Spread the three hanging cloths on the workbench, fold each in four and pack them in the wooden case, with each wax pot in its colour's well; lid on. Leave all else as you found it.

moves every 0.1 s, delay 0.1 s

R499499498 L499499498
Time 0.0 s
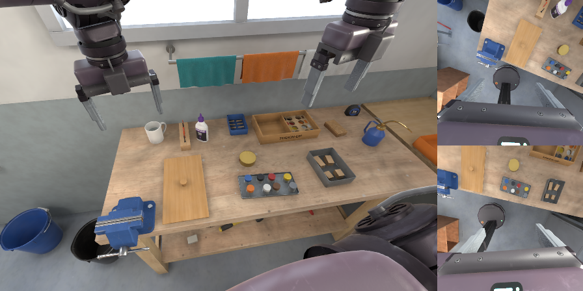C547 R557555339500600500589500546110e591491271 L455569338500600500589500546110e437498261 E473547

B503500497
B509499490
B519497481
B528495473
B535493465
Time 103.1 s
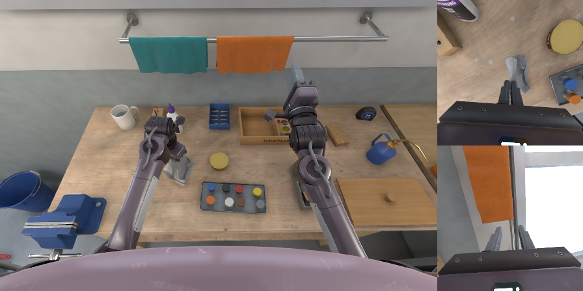C556 R554589378499483598500402483035e576623239 L459666348499599510581507442003e445624254 E500556

L504489501502517502500
L504489502503516502500
L504488502504516502500
L503488502505516503500
L503488503506516504500
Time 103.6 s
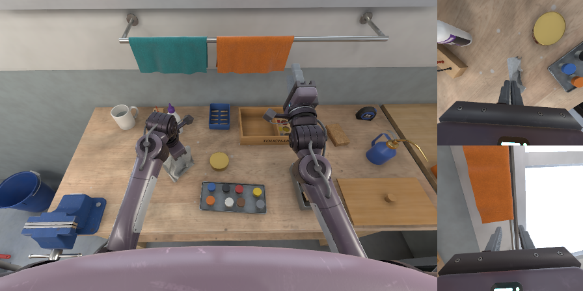C556 R554589378499483598500402483035e576623239 L462660350499599517559514420003e445624253 E500556

L503488504506515504500
L503488504506515504500
L503488504506515504500
L503488505506515504500
L502487505506516504500
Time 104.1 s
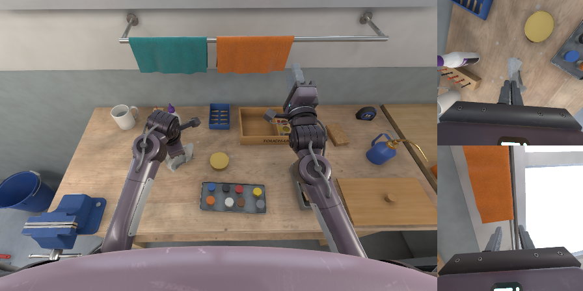C556 R554589378499483598500402483035e576623239 L464653353497596528532528409003e442624252 E500556

L502486506506515503500
L503485507508514503500
L504484508510512504500
L503482510512509504500
L502480513514507503500
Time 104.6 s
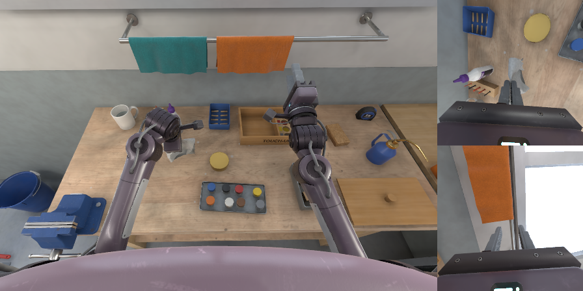C556 R554589378499483598500402483035e576623239 L465645357499590544507544411003e437624252 E500556

L501482512513505502500
L501486509510503501500
L501492504
hold
hold
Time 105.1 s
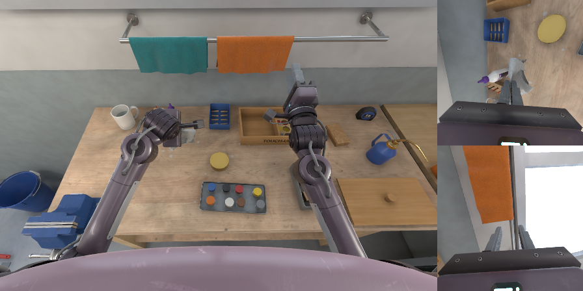C556 R554589378499483598500402483035e576623239 L466639362500582557501557418003e430622253 E500556

L500499499500500501500
hold
hold
hold
L500500498
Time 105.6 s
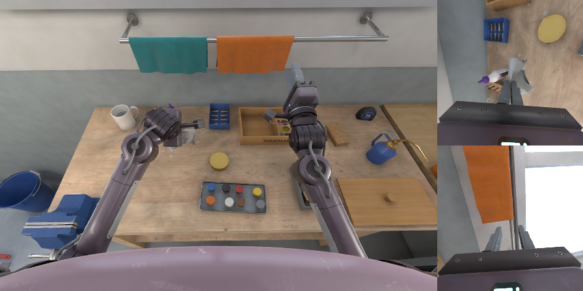C556 R554589378499483598500402483035e576623239 L466639362499582557501557418003e429622254 E500556

hold
hold
hold
hold
hold
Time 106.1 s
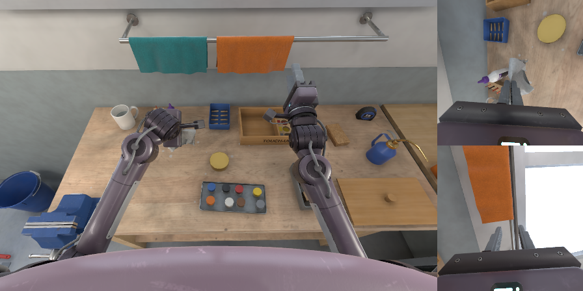C556 R554589378499483598500402483035e576623239 L466639362499582557501557418003e429622254 E500556

hold
hold
hold
hold
B500495500
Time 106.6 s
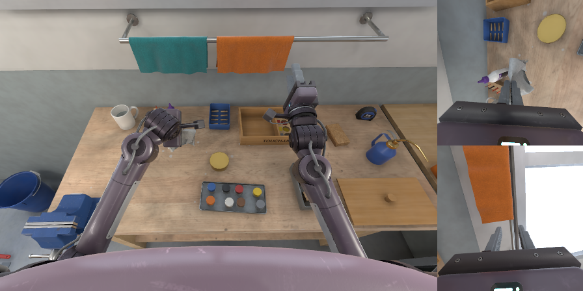C556 R554589378499483598500402483035e576623239 L466639362499582557501557418003e429622254 E500556

B501484500
B502472501
B504461501
B504452501
B504447501
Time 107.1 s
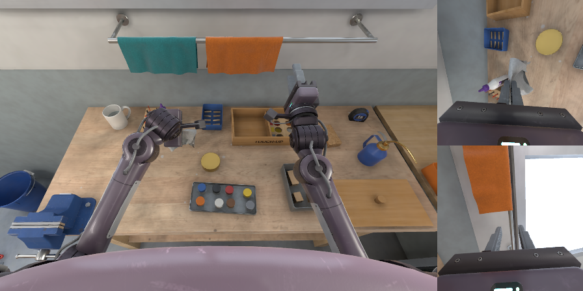C556 R556589378499483598500402483035e578623239 L467639362499582557501557418003e430622254 E500556

B504446501
B505448501
B504453501
B503461501
B502471501
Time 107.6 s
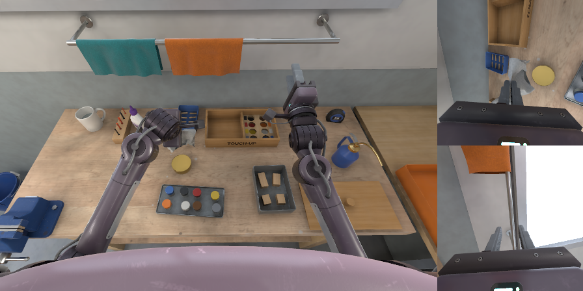C556 R554589378499483598501402483035e575623239 L466639362499582557501557418003e428622253 E500556

B502483501
hold
hold
hold
L500499499
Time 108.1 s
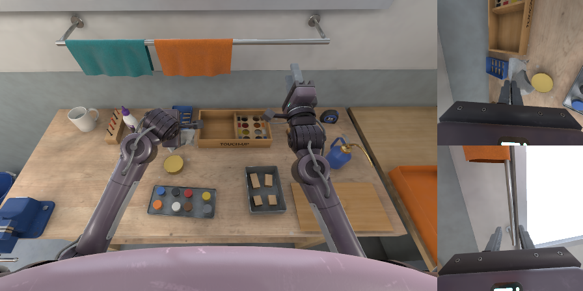C556 R554588378499483598500402483035e576623239 L466639362499582557501557418003e430622253 E500556

hold
hold
hold
hold
hold
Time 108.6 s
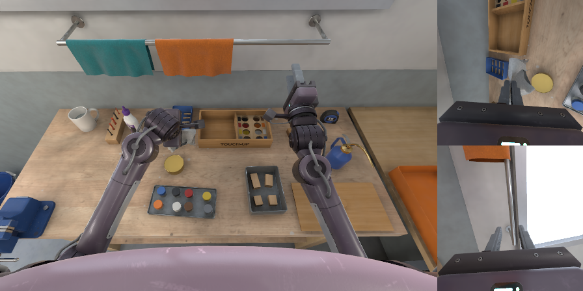C556 R554589378499483598500402483035e576623239 L466639362499582557501557418003e429622254 E500556

hold
hold
hold
hold
hold
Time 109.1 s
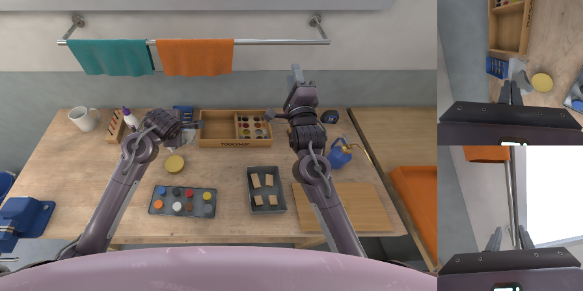C556 R554589378499483598500402483035e576623239 L466639362499582557501557418003e429622254 E500556

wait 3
R500501499 L500499499
R500505499e500505502 Le504506503
R500508498e500510502 Le507510504
R500510499e499512502 L500498499e508513504
R500511499e499513502 Le509514505
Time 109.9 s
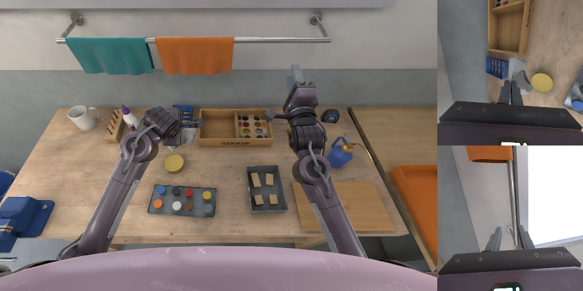C556 R554589378499483598500402483035e576624239 L466636362499582557501557418003e431623254 E500556

R500514499e500516502 Le510516506
R500516498e500518502 Le511518507
R500518498e500519502 Le512519507
R500519499e500520502 Le512519508
R499519499e499520502 Le512519509
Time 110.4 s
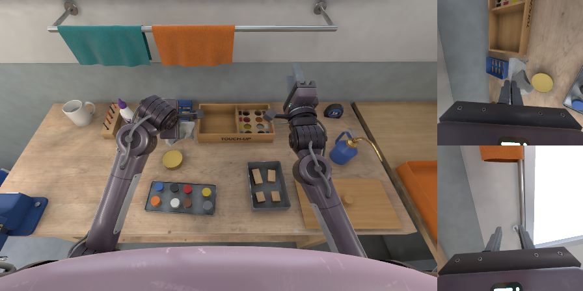C556 R555589378499483598500402483035e576624239 L466627362499582557501557418003e437624257 E500556

R499519499e499520502 Le511518510
R500520499e500520502 Le511518510
R500520498e500520502 Le511518511
R500518498e500520502 Le510517511
R499516499e500520503 Le510516511
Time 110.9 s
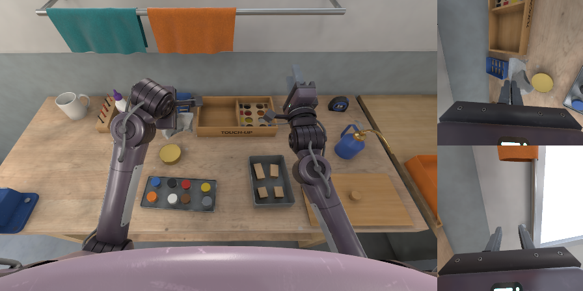C556 R555589378499483598500402483035e576624239 L466615362499582557501557418003e443623262 E500556

R499514499e499518503 Le508514510
R500513499e499514502 L500500499e506511509
R500510499e500511502 Le504508507
R499508498e500509502 Le504506506
R499505498e500506502
